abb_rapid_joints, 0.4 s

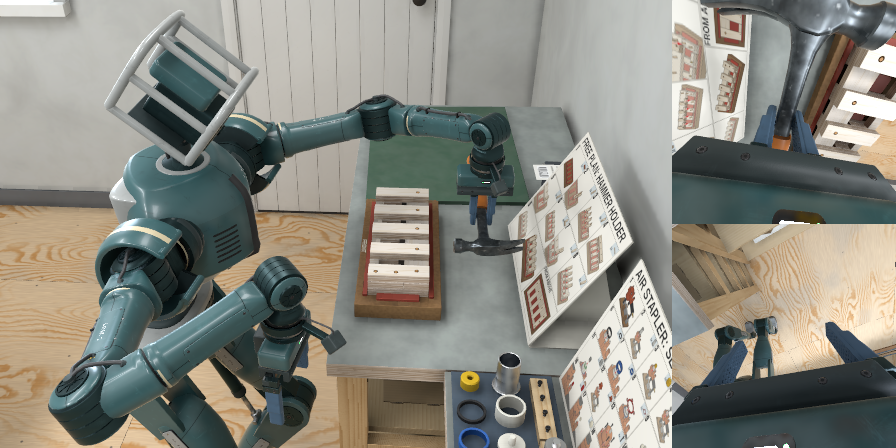R joints 107 77 -83 120 -74 108 -134, 344 -338 1042, 0 0 -100, 0 -100 0, 110. L joints 98 29 -82 63 89 -105 -46, 578 226 1027, 0 5 -100, -98 -17 0, 22. Torso joints 348. Base. Camera 653 -1086 1899, -24 79 -56, 96 27 -3
T_ROB_R: MoveAbsJ [106.9,77.4,-82.7,120.3,-74.2,108.4,-134.3], vmax, fine, tool0;
T_ROB_R: g_MoveTo 110.0;
T_ROB_L: MoveAbsJ [97.9,29.5,-82.0,63.4,88.7,-105.4,-46.1], vmax, fine, tool0;
T_ROB_L: g_MoveTo 22.4;
Set_torso [347.7];
Set_base [0.0,0.0,0.0];

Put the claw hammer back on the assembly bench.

T_ROB_R: MoveAbsJ [106.9,77.5,-82.7,120.4,-74.2,108.4,-134.3], vmax, fine, tool0;
T_ROB_L: MoveAbsJ [95.0,30.5,-81.9,65.5,87.7,-102.8,-45.2], vmax, fine, tool0;
T_ROB_L: g_MoveTo 0.0;
Set_base [0.1,0.0,0.0];
